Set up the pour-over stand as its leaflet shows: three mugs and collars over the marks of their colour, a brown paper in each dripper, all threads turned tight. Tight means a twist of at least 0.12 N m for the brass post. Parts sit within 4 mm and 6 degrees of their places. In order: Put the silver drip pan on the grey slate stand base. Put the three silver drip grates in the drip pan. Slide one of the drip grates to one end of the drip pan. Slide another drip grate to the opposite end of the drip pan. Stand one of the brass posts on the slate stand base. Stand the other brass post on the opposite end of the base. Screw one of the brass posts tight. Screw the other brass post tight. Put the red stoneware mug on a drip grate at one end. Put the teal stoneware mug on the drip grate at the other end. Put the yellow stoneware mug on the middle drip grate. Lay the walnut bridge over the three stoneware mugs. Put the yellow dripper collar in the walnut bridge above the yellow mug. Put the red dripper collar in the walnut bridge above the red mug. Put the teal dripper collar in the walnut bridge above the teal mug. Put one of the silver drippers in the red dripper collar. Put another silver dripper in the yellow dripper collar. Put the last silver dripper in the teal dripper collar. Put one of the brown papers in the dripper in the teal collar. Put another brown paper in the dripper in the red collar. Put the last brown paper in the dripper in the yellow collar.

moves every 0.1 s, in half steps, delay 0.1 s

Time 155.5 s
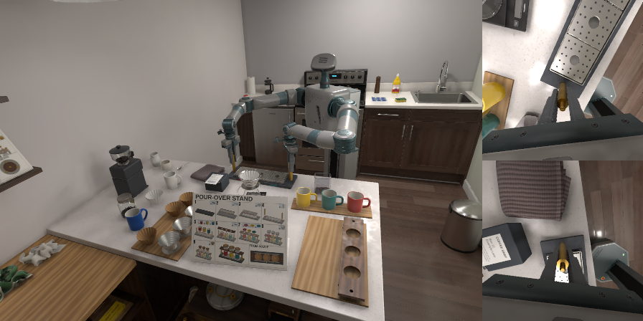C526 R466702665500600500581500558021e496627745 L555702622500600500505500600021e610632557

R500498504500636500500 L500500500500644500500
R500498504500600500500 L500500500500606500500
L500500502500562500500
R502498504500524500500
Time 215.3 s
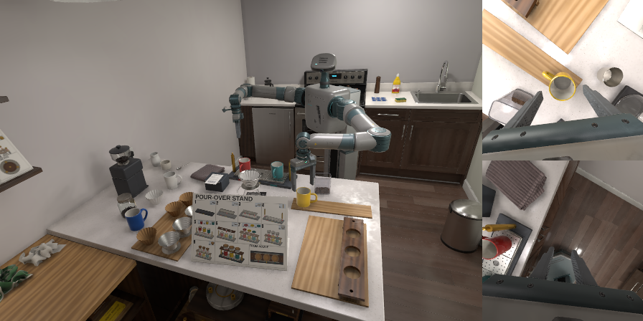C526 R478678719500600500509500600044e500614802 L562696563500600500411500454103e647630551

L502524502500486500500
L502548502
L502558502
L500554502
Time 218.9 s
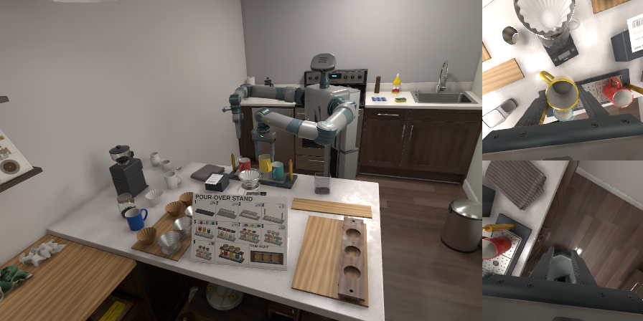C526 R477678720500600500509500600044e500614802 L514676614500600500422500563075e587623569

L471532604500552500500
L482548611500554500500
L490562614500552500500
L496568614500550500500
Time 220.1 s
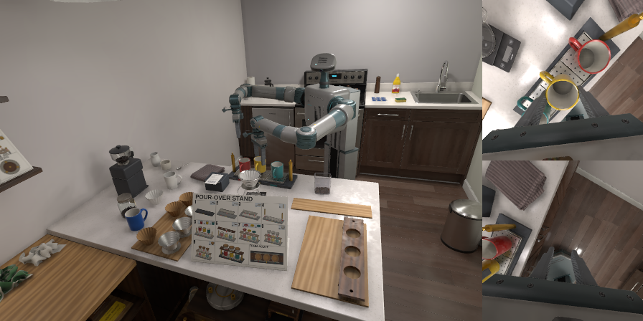C526 R477678720500600500509500600044e500614802 L511695644500600500459500591075e571634583

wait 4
L504498496
hold
hold
hold
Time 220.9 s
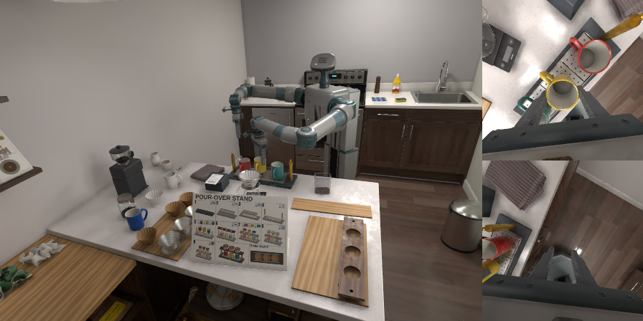C526 R477678720500600500509500600044e500614802 L511696643500600500459500591075e571634583

hold
L504508500
L504520498
L504528498
L504526498
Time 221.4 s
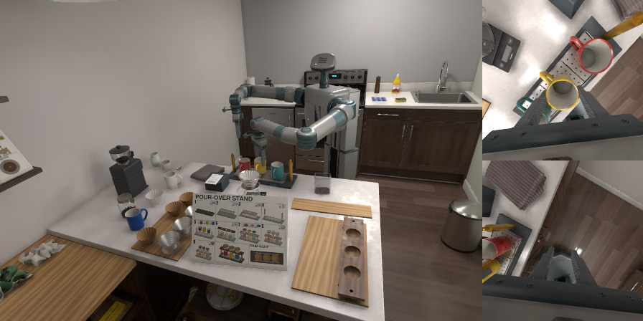C526 R477678720500600500509500600044e500614802 L511699643500600500459500591075e571635583

L502518500
L504510500
hold
hold
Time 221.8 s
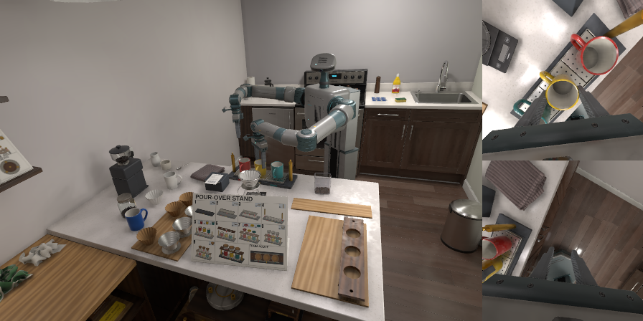C526 R477678720500600500509500600044e500614802 L511701643500600500459500591075e571637583

hold
hold
L502500500500500498519
hold
hold
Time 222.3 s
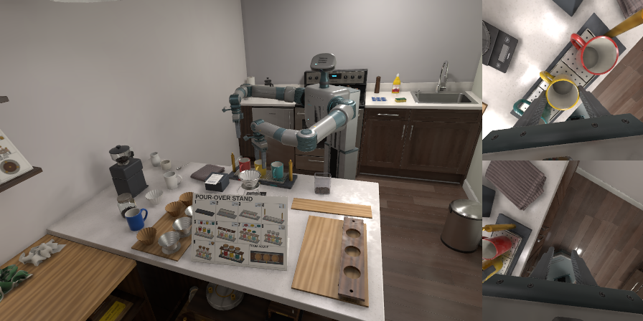C526 R478678720500600500509500600044e500614802 L511701643500600500459500591094e571637583

hold
L502494500
L504464498
L504432494
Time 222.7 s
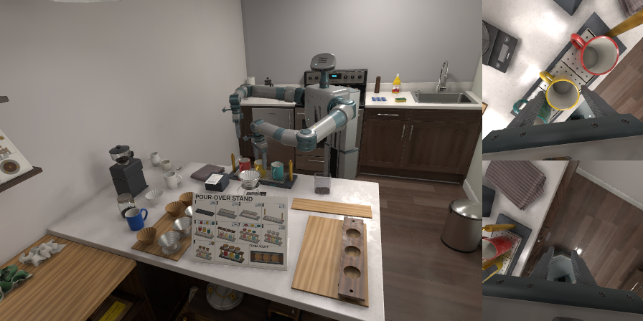C526 R477678720500600500509500600044e500614802 L511701643501600500459500591094e571637583

L516414469498496502500
L530420440498492504503
L549450405496488504500
L558480380496484504500
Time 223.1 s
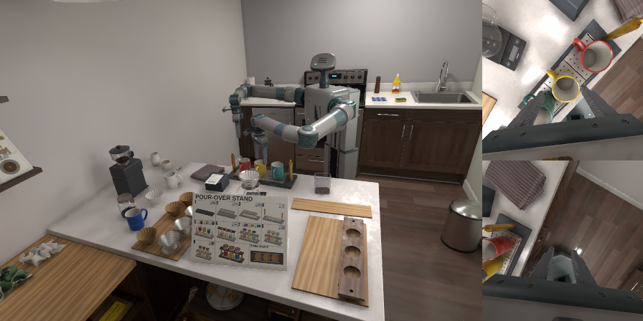C526 R477678720500600500509500600044e500614802 L514688636499600499456500590097e576630578

L565504366494484504500e606498421
L567514362494482506500
L568516360494482506500
L569518362494482506500
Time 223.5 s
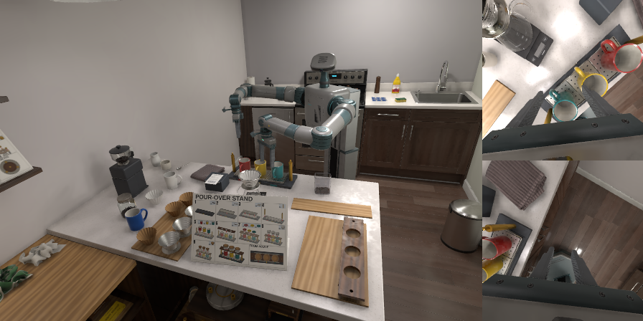C526 R478678720500600500509500600044e500613802 L524690614496600496448502585097e593630565

L567516362494482506503
L567516362494484506500
L568518360494484504500
L568518360494482504500
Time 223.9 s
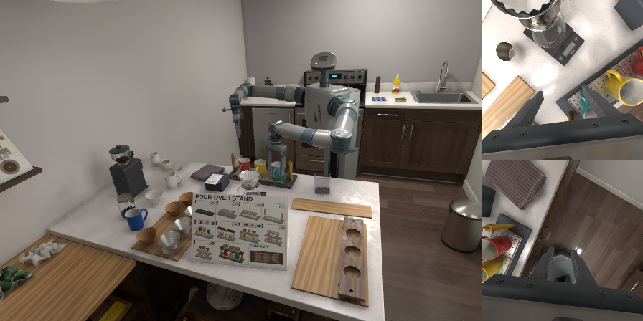C526 R478678720500600500509500600044e500613802 L534693593494600492440502580100e613631556

L568518360494482506500
L567516362494482506503
L567516362492482505500
L567516362492482505500
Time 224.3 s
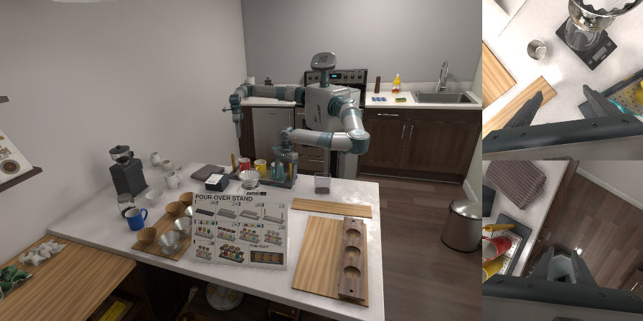C526 R478678720500600500509500600044e500613802 L543695573492599489434503575103e631632552

L567516362492482505500
L567516362494482506503
L567516362494482506500
L567516362494482506500
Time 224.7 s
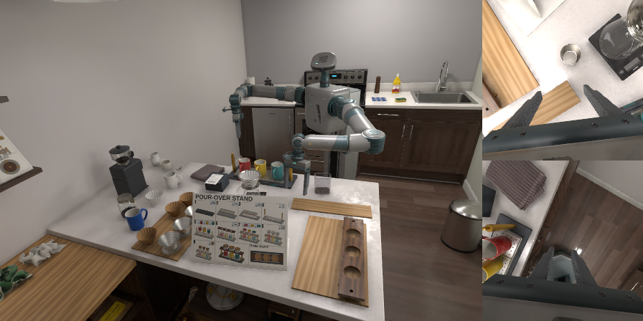C526 R478678719500600500509500600044e500613802 L555699548490598485426503567106e646632551

L567516362492482505500
L567516362492482505500
L567516362492484505500
L567514362492484505503
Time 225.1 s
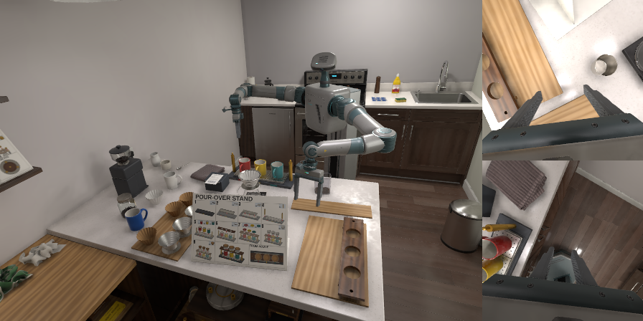C526 R478678719500600500509500600044e500613802 L564701529489598481420503560106e657632551

L567514362492482505500
L567514362492482505500
L569514362492482505500
L569514362492482505503
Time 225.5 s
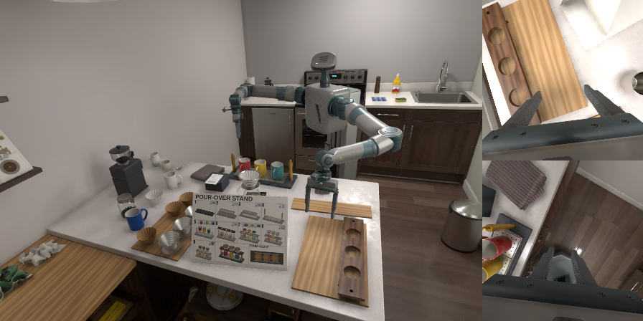C526 R478678719500600500509500600044e500613802 L574704507489597477415503552109e662632552

L567514364492482505500e498498498
L567516364493482508500
L565514366491482507500
L561512374492484505500
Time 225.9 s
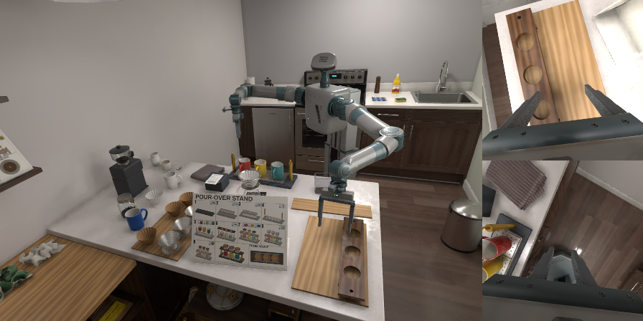C526 R478678719500600500509500600044e500614802 L584707485488596473410501544112e662632552

L549508397494488504500
L537506424494490504500
L523502453
L512500477
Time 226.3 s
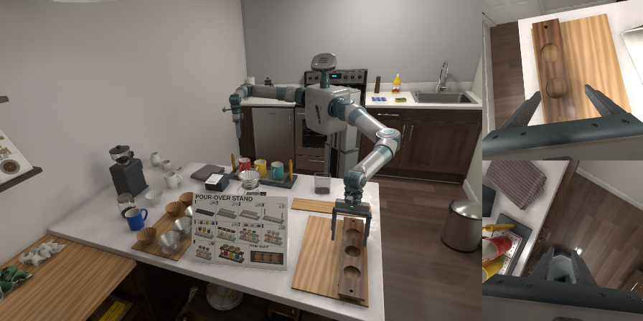C526 R478678719500600500509500600044e500614802 L592709468488595470407500537112e658633551

L507498488498498500500
L504498494
L504498496
L504498496
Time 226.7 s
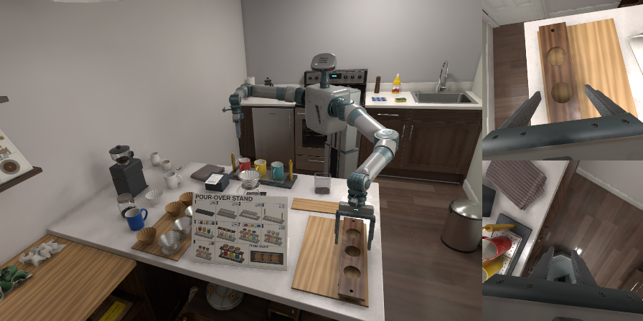C526 R478678719500600500509500600044e500614802 L593710466488594469407500536112e656634551

L504496496
L504496496498498500500
hold
hold
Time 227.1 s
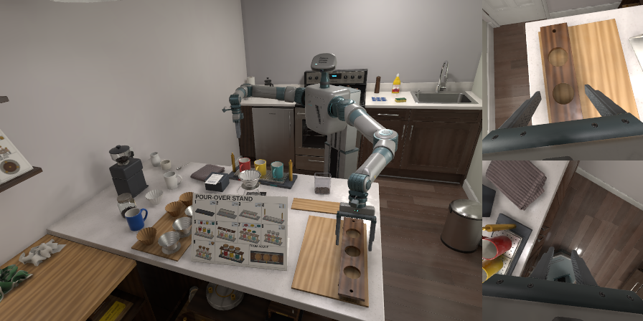C526 R478678719500600500509500600044e500614802 L594710465488594468407500536112e656634551

hold
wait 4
L500496506
hold
hold
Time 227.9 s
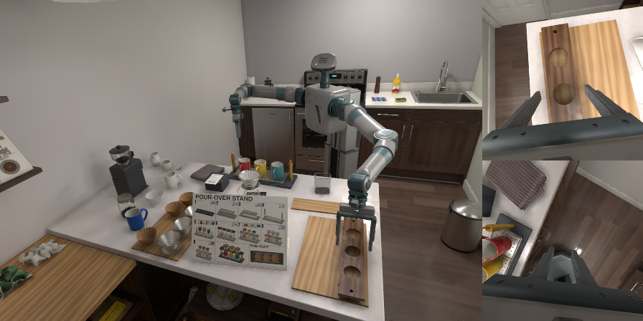C526 R478678719500600500509500600044e500614802 L594710465488594468407501535112e656634551

L502496504
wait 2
L502520506
L502542506500500502500
L502554506
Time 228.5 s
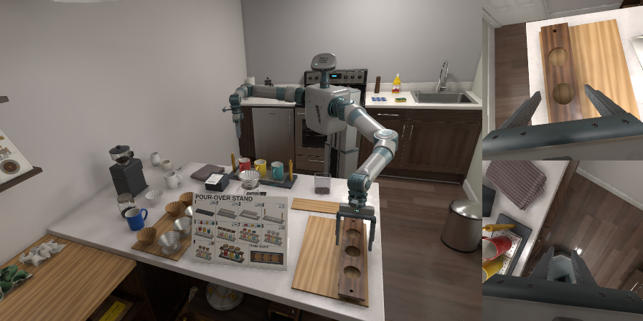C526 R478678719500600500509500600044e500614802 L594712465488594468407501536112e656635551

L502550504
L500534504
L502520504
L502508504
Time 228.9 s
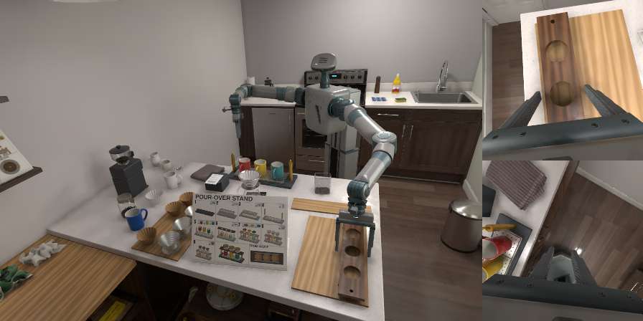C526 R478678719500600500509500600044e500614802 L594720465488594468407500536112e655637552

L502502504
hold
hold
L502496502500500500460
L502496502500500500460
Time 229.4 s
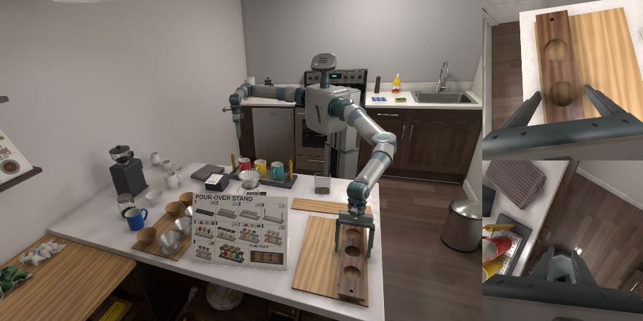C526 R478678719500600500509500600044e500614802 L594720465488594468407500536112e655637552

L502496502500500500460
L500496504500500500490
L502478504500500500490
L502448504500500500490
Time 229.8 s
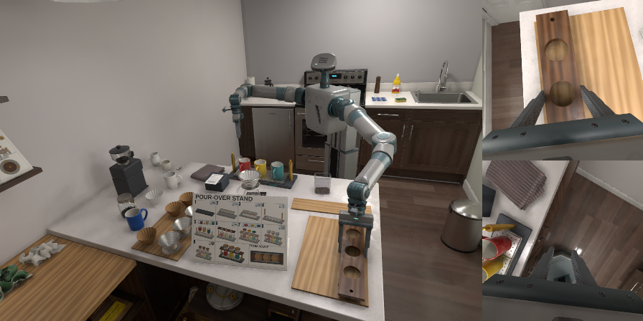C526 R478678719500600500509500600044e500614802 L594719465488594468407500536087e655637552

L497416514500498500500
L488396535500494500500
L475396566500488500500
L463412596500484500500
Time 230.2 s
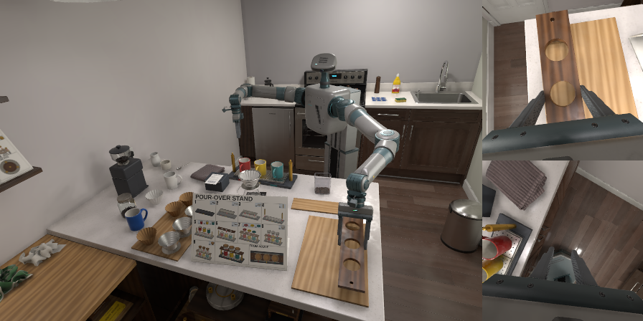C526 R478678719500600500509500600044e500614802 L592705471489594468405500532087e660633552

L454432619500480500500
L449446631500478500500e518482501
L449450635500476500500e506484500
L449452637502476500500
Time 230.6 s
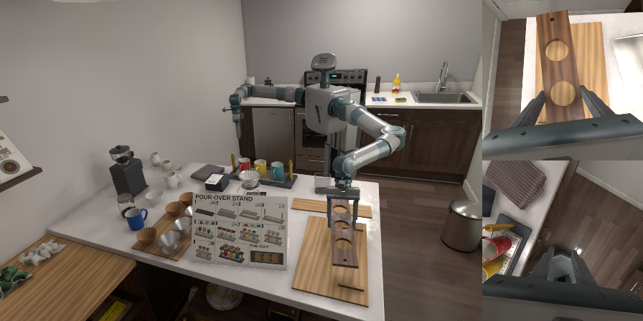C526 R478678719500600500509500600044e500614802 L584696490493594466402500520087e665630552

L449452637502476500500
L447452637502476500500
L447454637502476500500
L446458639502476500500
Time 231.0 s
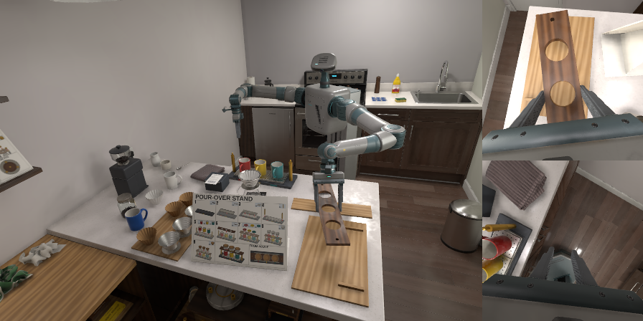C526 R478678719500600500509500600044e500614802 L577690508497594465400500508087e662629552

L446460641502476500500
L446462641500476500500e424494493
L446466643500474500500e418492494
L446468643500474500500
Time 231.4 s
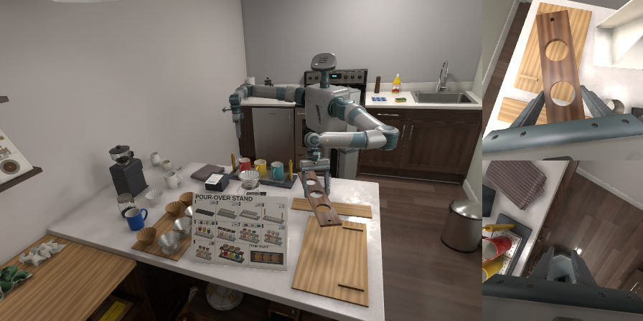C526 R478678719500600500509500600044e500614802 L568685530502594465400500494087e652628551

L446470643502474500500
L446474643502476498500
L446478643502476498500e383490508
Re498500494 L444482645502476498500e379468514
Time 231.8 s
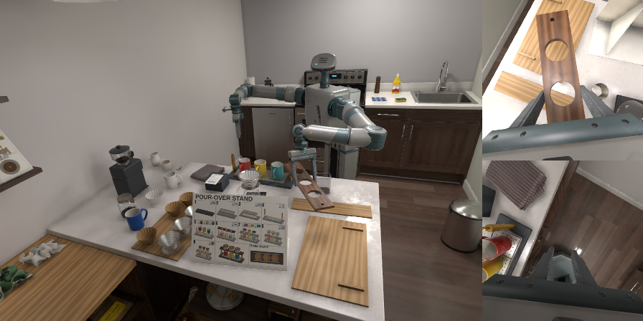C526 R478678719500600500509500600044e500614802 L560681551507594466402500480087e637627551

L444484645502476500500e378442522
L444486645500474500500e378428528
L446488645500474500500e373416540
L446490647500474500500e368408551
